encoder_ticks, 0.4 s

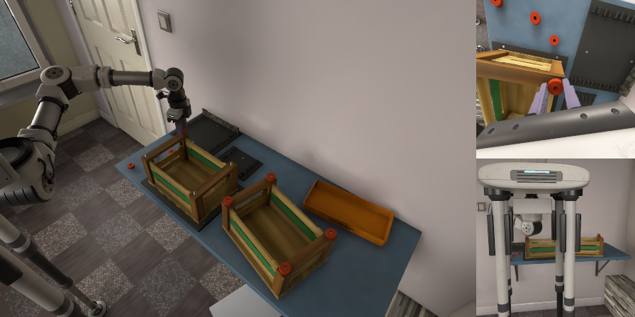R joints -51 106 93 96 75 86 -158, 767 22 165, -1 0 -100, 91 41 0, 28. Torso joints 620. Base. Camera 243 -721 873, 54 46 -70, 65 -76 1
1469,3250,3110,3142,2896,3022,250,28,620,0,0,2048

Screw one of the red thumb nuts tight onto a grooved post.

1465,3225,3090,3149,2925,3037,632,0,620,0,0,2048
